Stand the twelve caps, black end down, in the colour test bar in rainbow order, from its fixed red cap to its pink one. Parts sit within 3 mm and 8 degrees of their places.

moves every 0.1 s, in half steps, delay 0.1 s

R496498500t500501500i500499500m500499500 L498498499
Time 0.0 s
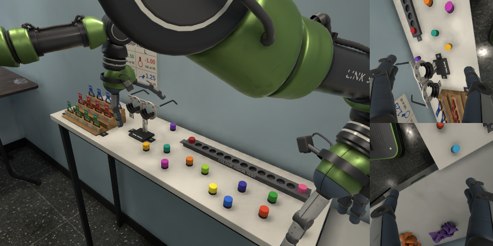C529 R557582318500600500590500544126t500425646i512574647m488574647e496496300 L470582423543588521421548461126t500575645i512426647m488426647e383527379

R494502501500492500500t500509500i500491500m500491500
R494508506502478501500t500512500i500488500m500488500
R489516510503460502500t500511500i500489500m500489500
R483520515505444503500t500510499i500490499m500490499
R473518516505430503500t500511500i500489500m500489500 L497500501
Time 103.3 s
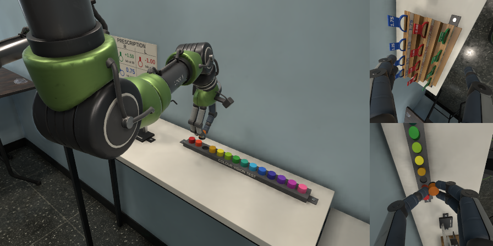C529 R520596415497600497437496423011t500487645i512516646m488515647e473535325 L414592451522588542460548422126t500575645i512426647m488426647e370537364

R514554516t500510496i500492498m500490497
R506548506t500512495i500491497m500489496
R500530500
hold
hold
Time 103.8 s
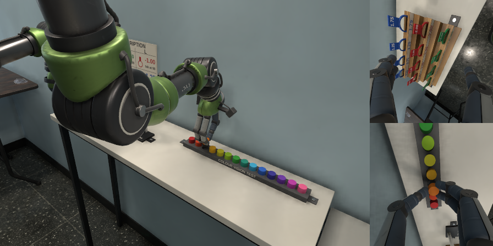C529 R522604418498600498437497422011t500488645i512516646m488515647e475535328 L414592451522588543460548422126t500575645i512426647m488426647e369537364

hold
R499500497500498500500
hold
hold
hold
R500504500
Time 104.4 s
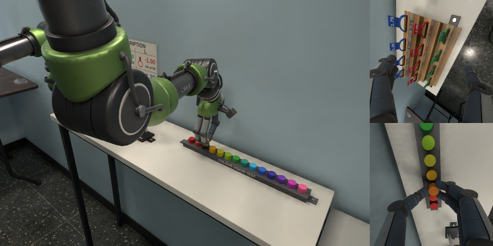C529 R522605418498600498438497422011t500488645i512516646m488515647e475535328 L414592451522588543460548422126t500575645i512426647m488426647e370537364

R501512503
R501516503
R500518500
R498518499
R499514497
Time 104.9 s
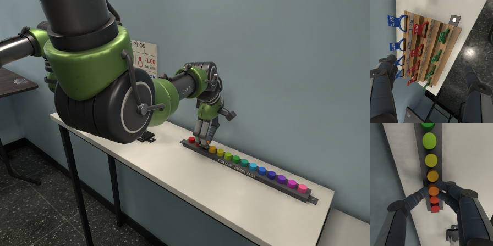C529 R522608418498600498438497422011t500488645i512516646m488515647e475534329 L414592451522588542460548422126t500575645i512426647m488426647e370537364

R499510497
hold
hold
hold
R498500499500502500500t500506498i500495498m500494498
Rt500500501i500499500m500499500
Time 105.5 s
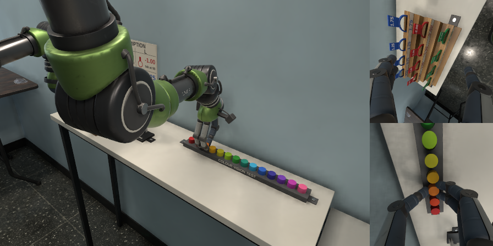C529 R522609418498600498438497422011t500488645i512516646m488515647e475534329 L414592451522588542460548422126t500575645i512426647m488426647e370537364

R498500499500504500500t500498500i500502500m500501500
R499498497t500497500i500503500m500503500
R499480497500500500500t500496500i500504500m500504500
R497456493t500489500i500508500m500508500
R491424480504498498500t500482500i500516500m500515500
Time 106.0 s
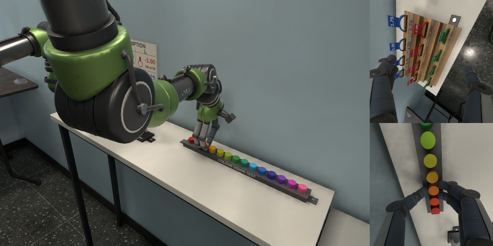C529 R522607418498600498437497422021t500483646i512521647m488520647e475535329 L414592451522588542460548422126t500575645i512426647m488426647e370537364

R483402463507500497500t500483500i500513500
R473390441509502496500i500508500
R465388424512504496500
R462398417513504494500
R463412420513504494500
